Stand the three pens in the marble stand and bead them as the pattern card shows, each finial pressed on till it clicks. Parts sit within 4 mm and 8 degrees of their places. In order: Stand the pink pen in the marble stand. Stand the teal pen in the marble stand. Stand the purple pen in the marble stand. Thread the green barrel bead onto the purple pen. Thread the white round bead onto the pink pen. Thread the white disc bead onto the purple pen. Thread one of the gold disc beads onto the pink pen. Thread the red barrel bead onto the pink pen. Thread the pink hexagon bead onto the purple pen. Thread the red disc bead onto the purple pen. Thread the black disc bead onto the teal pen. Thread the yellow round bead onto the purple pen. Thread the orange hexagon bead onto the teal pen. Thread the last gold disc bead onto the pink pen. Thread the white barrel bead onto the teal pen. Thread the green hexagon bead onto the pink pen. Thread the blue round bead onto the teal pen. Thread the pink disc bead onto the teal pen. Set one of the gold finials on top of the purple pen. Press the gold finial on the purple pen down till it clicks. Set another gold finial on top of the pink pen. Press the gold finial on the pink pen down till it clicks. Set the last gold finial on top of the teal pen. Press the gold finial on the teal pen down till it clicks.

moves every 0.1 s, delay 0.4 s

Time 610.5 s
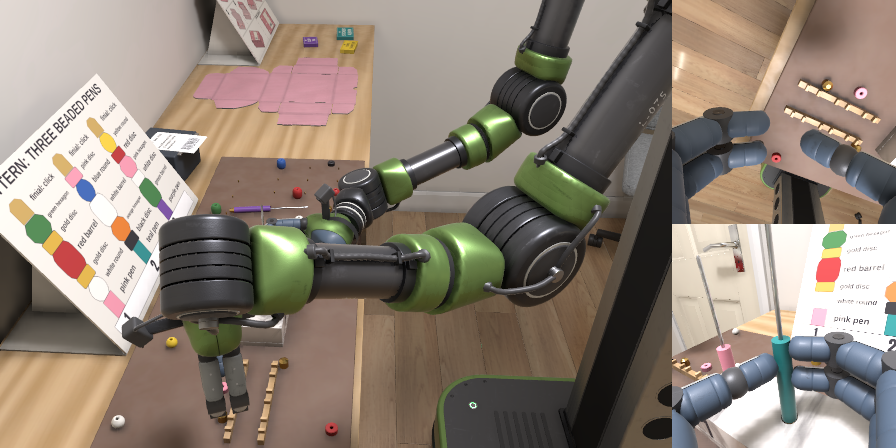C535 R473642434413500450450500587007t500488629i512511630m488511630e587611508 L470633364501600501471500596021t500520630i512482631m488482630e551598383

hold
hold
Rt500502500i500498499m500498499 L501492501t500499500m500501500
Rt500499500i500499500m500499500 L499485502500498500500
Rt500499500i500502500m500502500 L492477504499492499500
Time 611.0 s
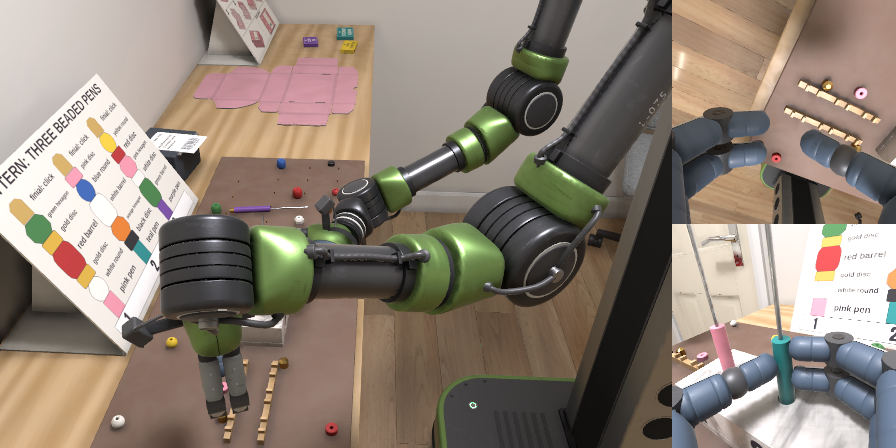C535 R473646434413500450450500587007t500488629i512511630m488511630e586611508 L470633364501600501471500596021t500520630i512482631m488482630e551598383

R501498501t500497499i500503500m500503500 L483476508498484497500
R503491502t500496500i500505500m500505500 L468482513497473494500
R504482503t500492500i500508500m500508500 L454492517496463493500
R507468505500499501500t500493500i500508500m500508500 L443507520495455494500
R509457507502498504500t500495500 L438521520495449497500
R509451515511491514500 L439535519496448502500
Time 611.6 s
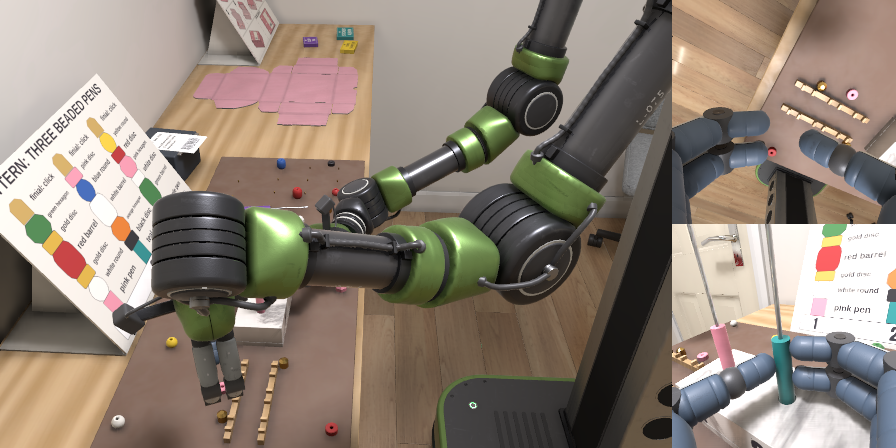C535 R473646434413500450450500587010t500486629i512513630m488513630e586611508 L468627365502600500465501594020t500519630i512482631m488482630e548597383

R507453524521484525500 L444544517497450506500
R503462535530476533500 L454551513498457510500
R499471543535471537500 L464553510499464512500
R495481549538467537500 L478545507499476511500
R493488551539465535500 L489534504
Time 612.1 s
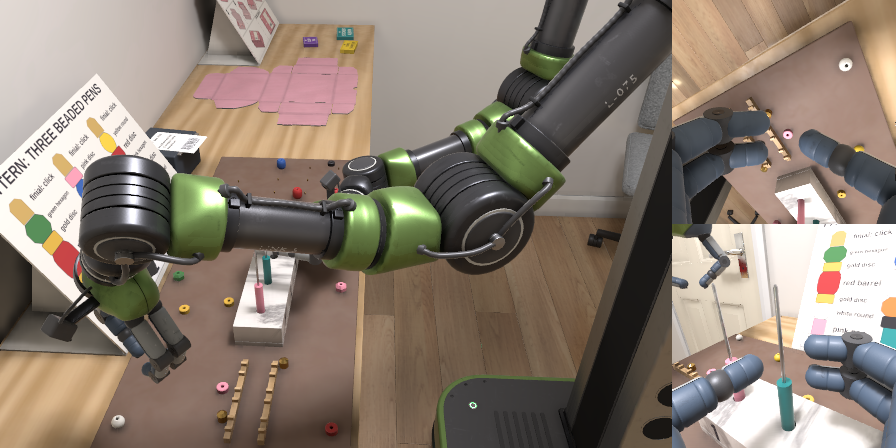C535 R476631437416497446446491584027t500477629i512522630m488522630e592612511 L444633372511599499414510550019t500519630i512482631m488483630e534588388

R492494552541464533500 L498520502499494504500
R491497551542464531500
R491501550544465528500 L502502500500499501500
R490505549546465526500
R490509548549466523500
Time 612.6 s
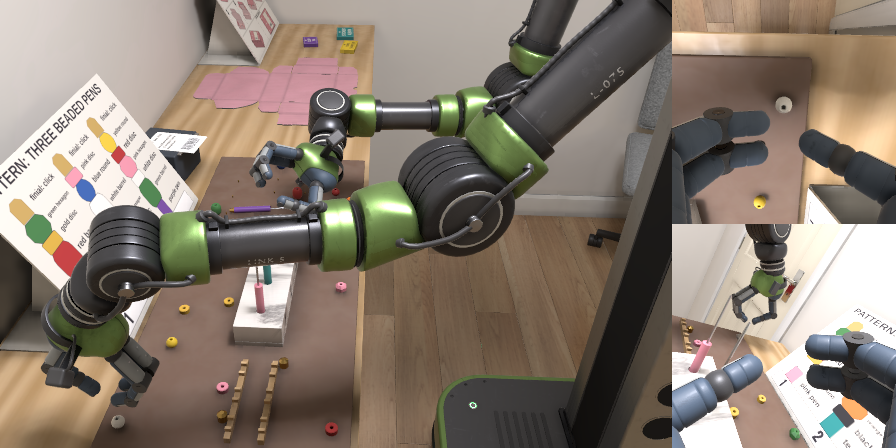C535 R475621453449496414441429538028t500477629i512522630m488522630e577609514 L431651376500600500401500512019t500519630i512482631m488483630e533587391

R489513547551468521500
R490518545554470518500
R490523544555472516500
R491530542558474512500
R492536540559477509500
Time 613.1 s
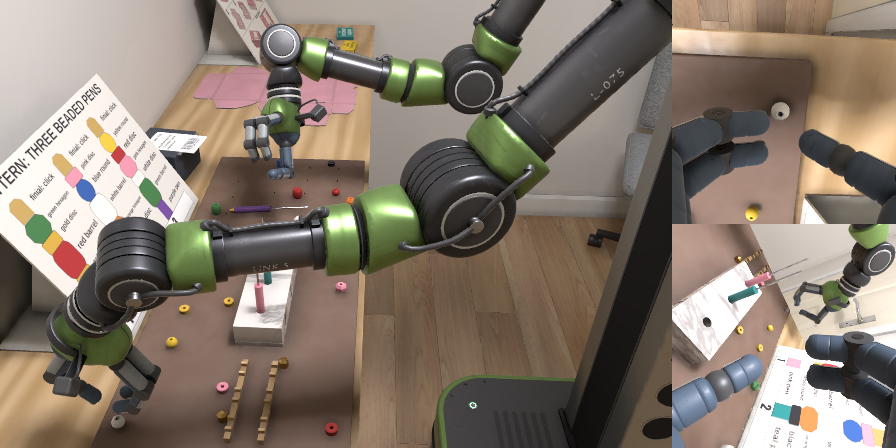C535 R471625473487542410474411462028t500477629i512522630m488522630e558601515 L431653376499600500401499511019t500519630i512482631m488483630e534588391

R494545534557482505500
R495548527552487502500
R497543517539492501500
R499533508524496500500 L501499501
R501520503
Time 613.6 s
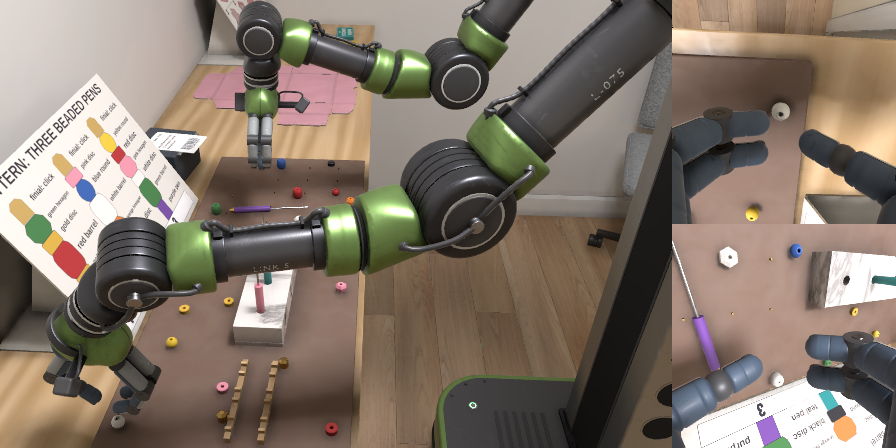C535 R467636490499589455510456411028t500477629i512522630m488522630e554598509 L431653375499600500401499511019t500519630i512482631m488483630e534588391

hold
hold
hold
R501500500
hold
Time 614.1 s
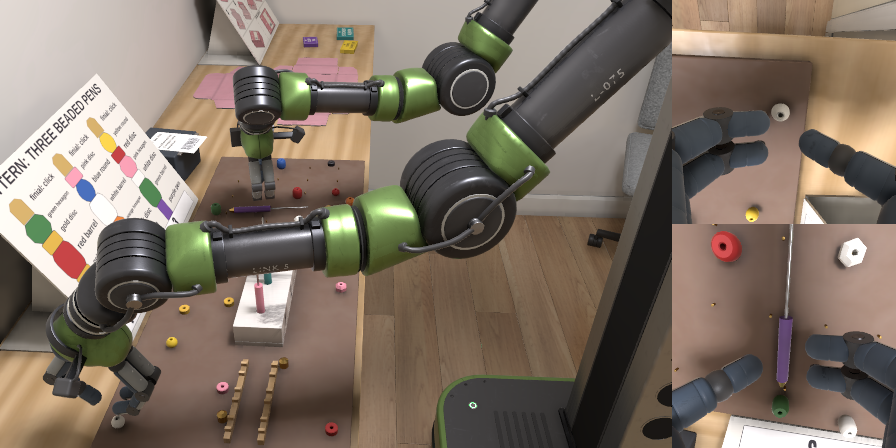C535 R466652498499600504522504402028t500477629i512522630m488522630e554598502 L431653375499600500401499511019t500519630i512482631m488483630e534588391

R501503500 L501502501
R501509500500499500500t500503499i500498500m500498500 L501508501
R501517500t500503500i500497500m500497500 L501516501
R501524500t500501500i500499500m500499500 L501523501
R501525501t500503499i500498500m500498500 L501524501500500501500
R501521501t500501500i500500501m500500501 L501521501
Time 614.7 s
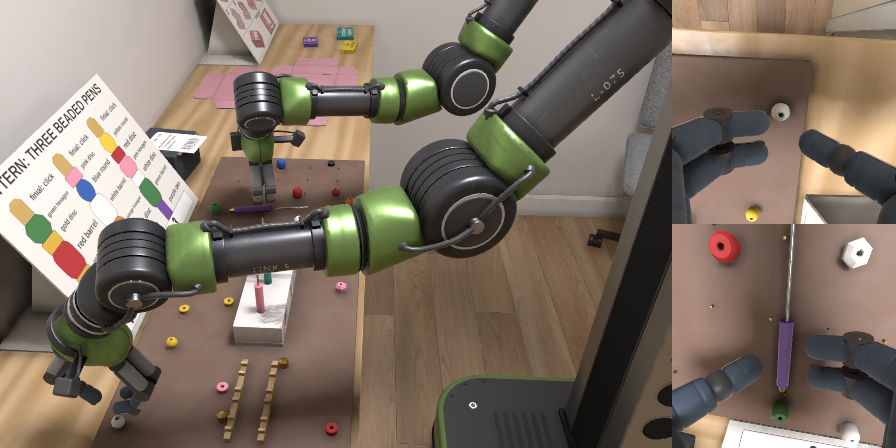C535 R466653498499600505522505403028t500477629i512522630m488522630e554598501 L431653375499600500401499511019t500519630i512482631m488483630e534588391

R502514501t500502499i500498500m500498500 L501514501
Rt500500501i500498500
Rt500501500
Rt500499501i500500501m500500501
R501500501t500500501i500499500m500499500
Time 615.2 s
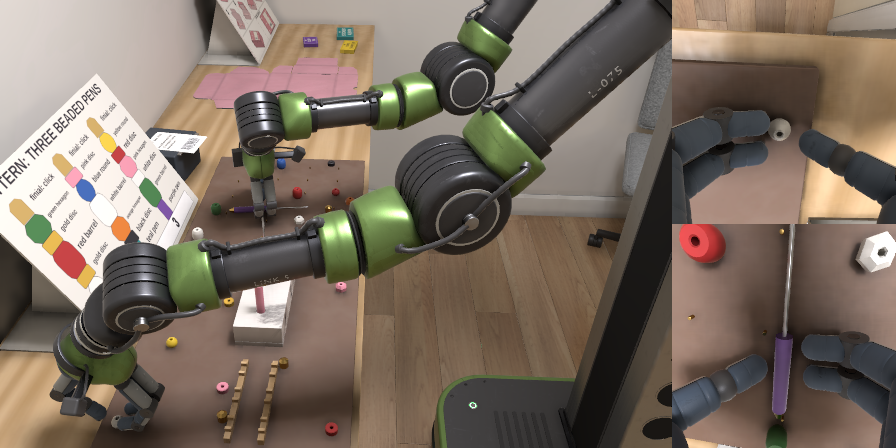C535 R466662498500600505523505403022t500481629i512520631m488520631e553597501 L431662376498600500401498511019t500519630i512482631m488483630e532586391

hold
Rt500504500i500496500m500496500
Rt500505500i500495500m500495500
Rt500505500i500495500
Rt500505500i500495500m500495500
Rt500505500i500495500m500495500
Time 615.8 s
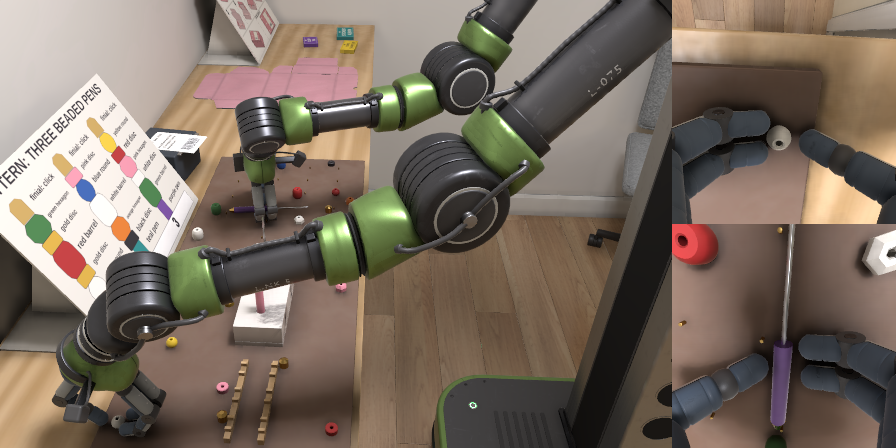C535 R466663498499600505523505403020t500481630i512518630m488518630e553597501 L431663376498600500401498511019t500519630i512482631m488483630e532586391

Rt500501500i500499500m500495500 Lt500500499
Ri500500499m500495500
Rt500501499i500499499m500500499
Rt500504498i500497499m500500499
Rt500506497i500495498m500498498 Lt500500501
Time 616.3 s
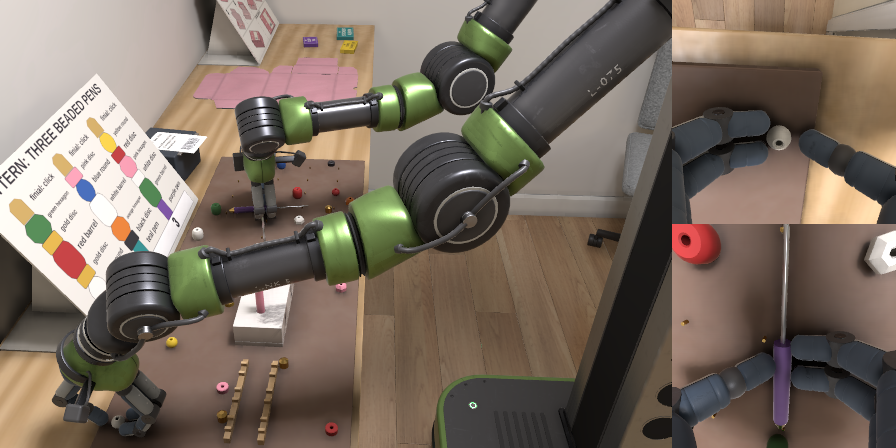C535 R466663498499600505522505403009t500486630i512513631m488510631e553597501 L431663376498600500401498511019t500519629i512482631m488483630e532586391

Rt500507497i500495498
Rm500496498
hold
Ri500495498
hold
hold
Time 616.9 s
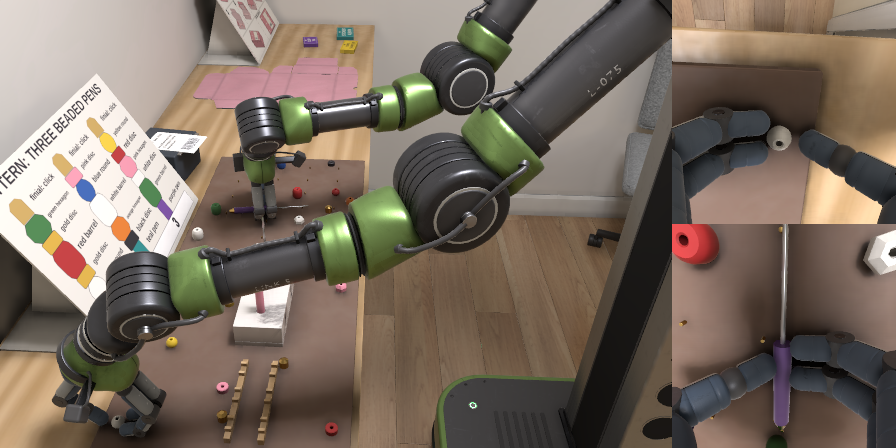C535 R466663498499600505523505403007t500487629i512512631m488510630e553597501 L431663376498600500401498511019t500518629i512482631m488483630e532586391

R501493500t500504498 Lt500495500i500505500m500505500
R501484500499501501500i500496498
R499470497489506501500t500503499i500497499m500498499 Lt500495500i500505500m500505500
R496459492477513501500 Lt500495500i500505500m500505500
R493452485464521500500 Lt500495500i500505500m500505500
R491451477455527499500 Lt500499500i500505500m500505500
R492453472451532496500 Lt500498499i500501499m500500499
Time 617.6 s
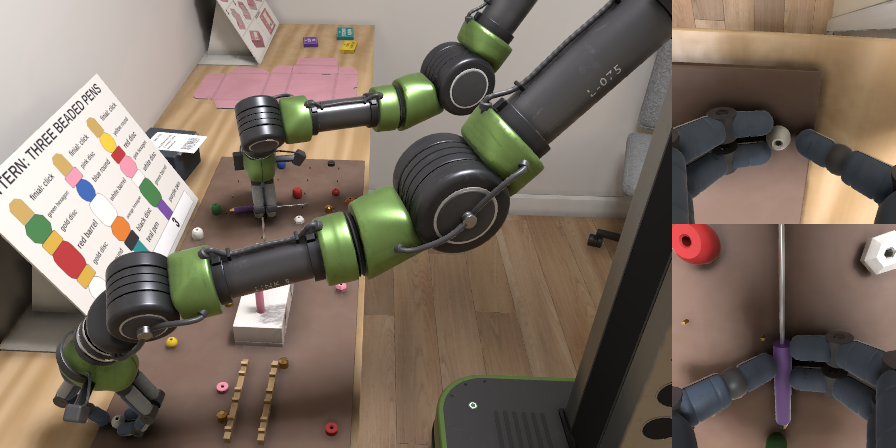C535 R466661498499600504522505403007t500487629i512512631m488510630e554598502 L431663376498600500401498511012t500515630i512486631m488486630e532586391

R493456469450535493500 Lt500496497i500502497m500501498
R496458468451537489500
R499461468452537485500 Li500503499m500503499
R503464467453537481500 Li500503499
R506467465454536478500
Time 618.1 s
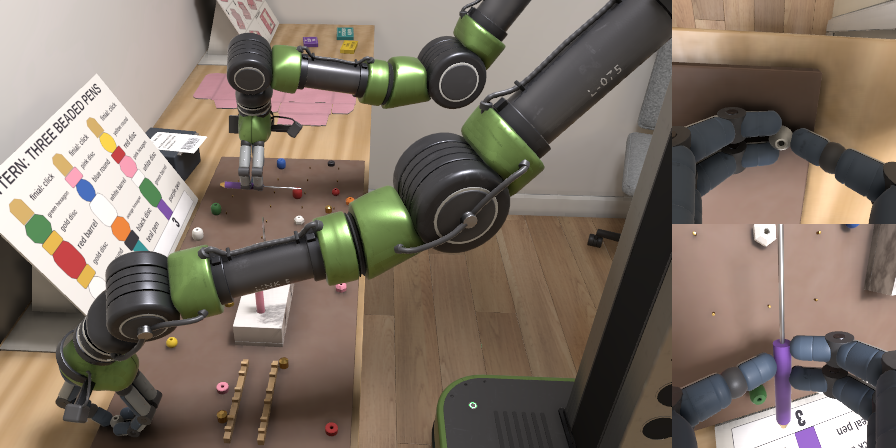C535 R463645490494592460494460408007t500487630i512512631m488510630e551597508 L431663376498600500401498511006t500513630i512490632m488490631e532586391

R509470463454535474500
R513475461455533471500
R518481458455531468500
R522488456455528467500
R526500456455525465500
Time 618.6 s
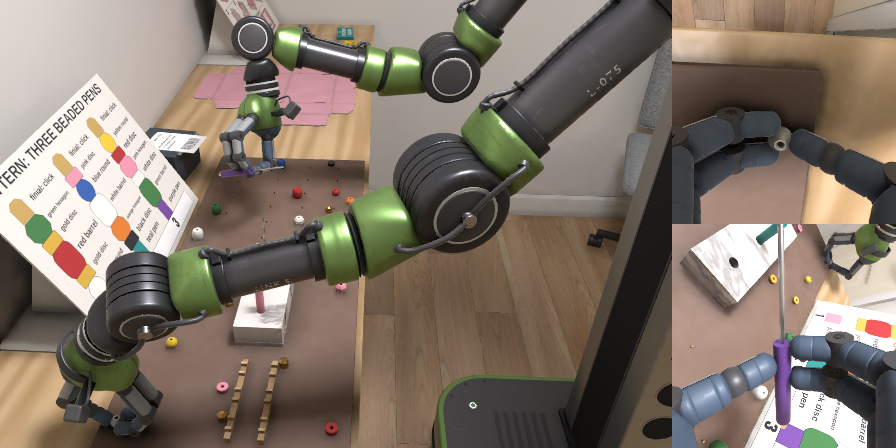C535 R462627474473549417442423473007t500487630i512512631m488510630e554599515 L431663376498600500401498511005t500512629i512489631m488490630e532586391

R527513459457521466500
R522527469463516471500
R516536479472512477500
R509536489482507486500
R505531496
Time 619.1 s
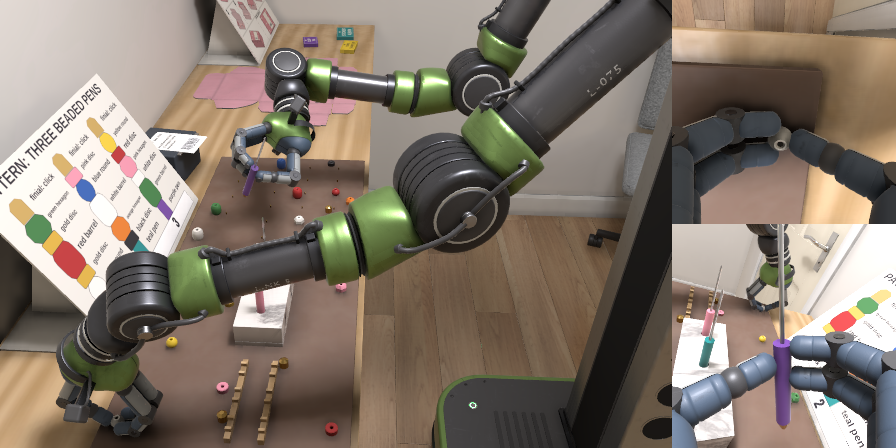C535 R469621456451513414417462542007t500487630i512512631m488510630e571607514 L431663376498600500401498511005t500512629i512489631m488490630e532586391

R503520499
hold
hold
hold
hold
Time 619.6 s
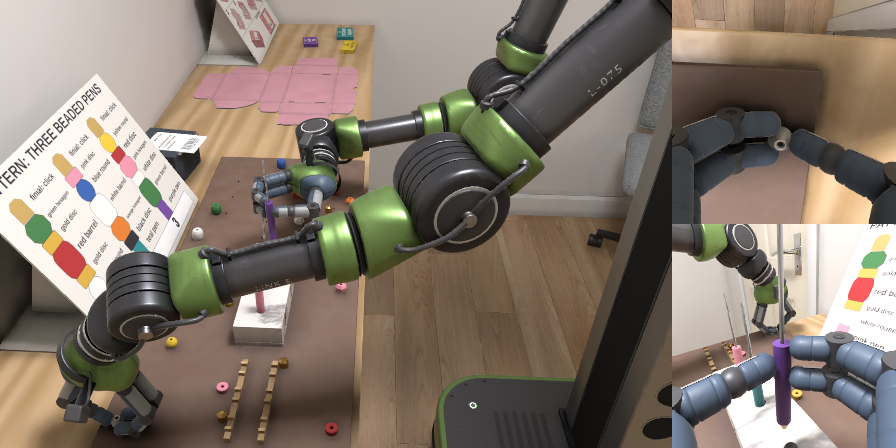C535 R474633449441500419419499559007t500487630i512512631m488510630e575608512 L431663376498600500401498511005t500512629i512489631m488490630e532586391

R501504502503500503500
R501509503505500506500
R501513503505500506500
R501515502
R501515501
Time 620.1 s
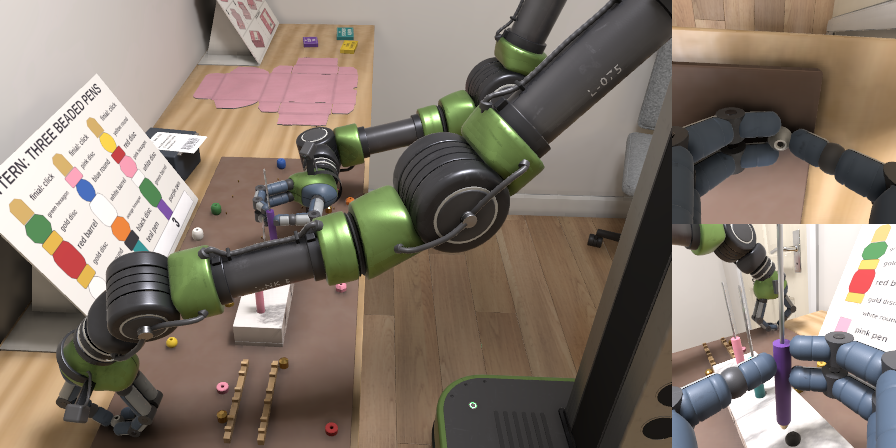C535 R474635449441500419419500559007t500487630i512512631m488510630e575608512 L431663376498600500401498511005t500512629i512489631m488490630e532586391

R501515500
R501515500
R501515500
R501511501
R501506501
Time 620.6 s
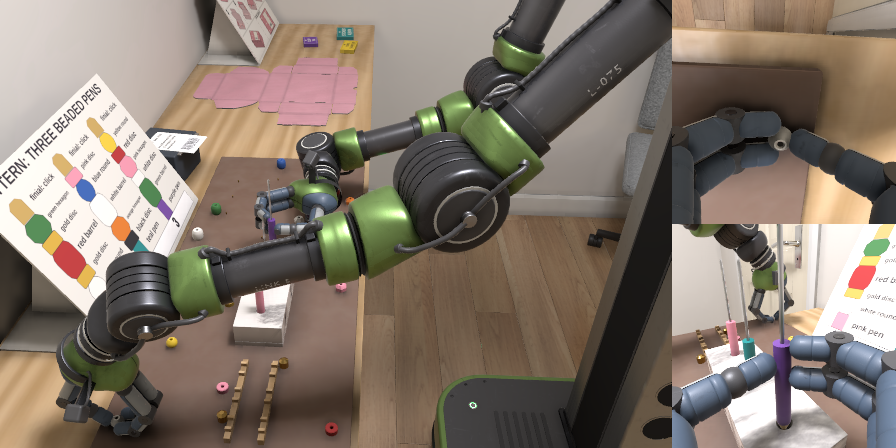C535 R474640450441500419419492559007t500487630i512512631m488510630e573608512 L431663376498600500401498511005t500512629i512489631m488490630e532586391

hold
hold
hold
Rt500502499i500499499m500499499
Rt500500499i500499500m500499500
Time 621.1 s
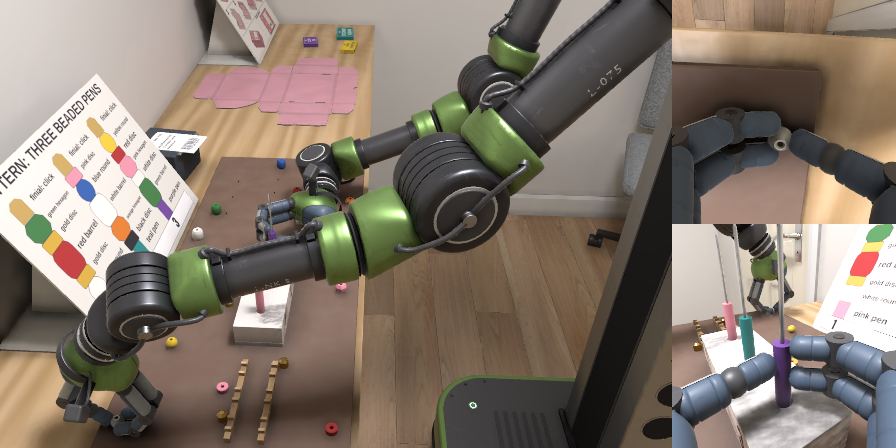C535 R474645450441500419419492559007t500487630i512512631m488510630e571607512 L431663376498600500401498511005t500512629i512489631m488490630e532586391

Rt500498500i500502500m500502500
Rt500497500i500503500m500503500
Rt500496500i500504500m500504500
Rt500493500i500508500m500509500
Rt500493500i500507500m500509500
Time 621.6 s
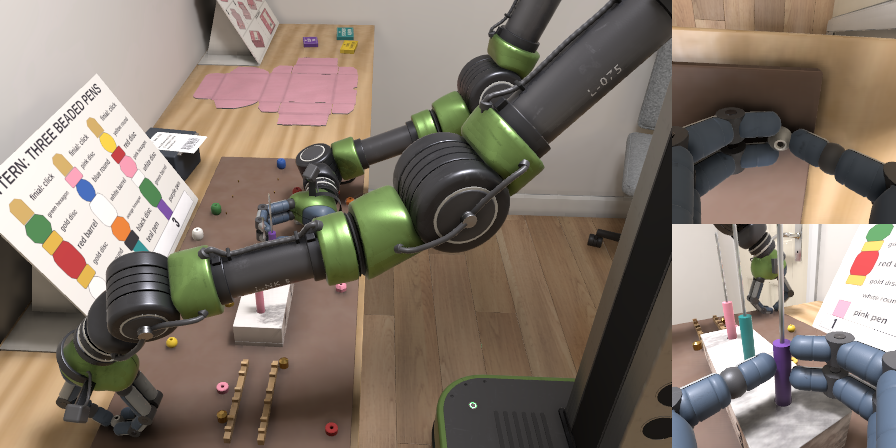C535 R474645450441501419419492559009t500485630i512512631m488511630e571607512 L431663376498600500401498511005t500512629i512489631m488490630e532586391

hold
hold
hold
hold
hold
